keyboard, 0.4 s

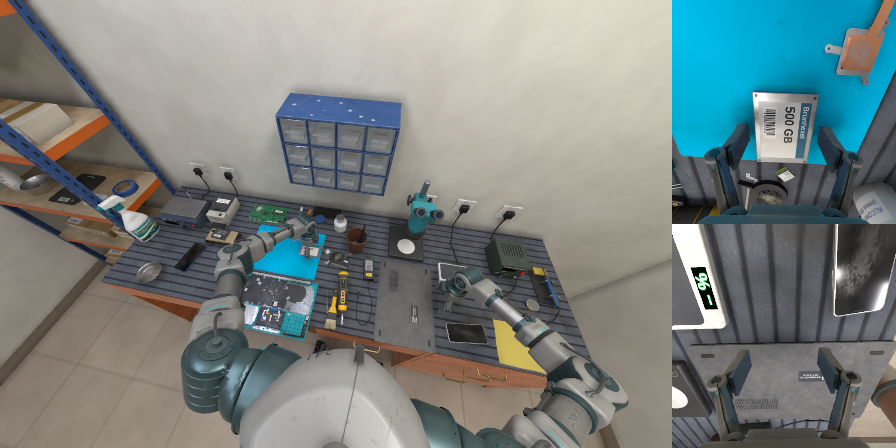R 423 912 291, -5 100 2, -18 1 -98, 82. L -128 962 549, -1 100 0, 15 0 99, 84. Base. Camera 1734, 0 81 59, 100 0 0

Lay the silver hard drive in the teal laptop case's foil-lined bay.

L> f6
